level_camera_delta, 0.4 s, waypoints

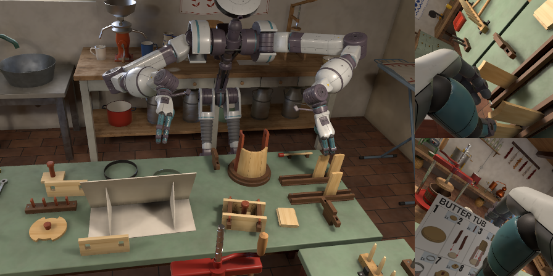R -134 808 1272, -6 91 -40, 1 -40 -92, 119, tips 21 -14 152, 30 130 154, 6 130 155. L 594 922 1415, 32 94 9, -17 -3 98, 35, tips 22 -30 153, 34 -86 155, 9 -86 154. Base. Camera 1121, 3 54 84, 100 -5 0

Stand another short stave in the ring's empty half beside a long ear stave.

R500500500t500500500i500500500m500500500 L499514499500500499497t500497500i500502500m500501500 B500500500
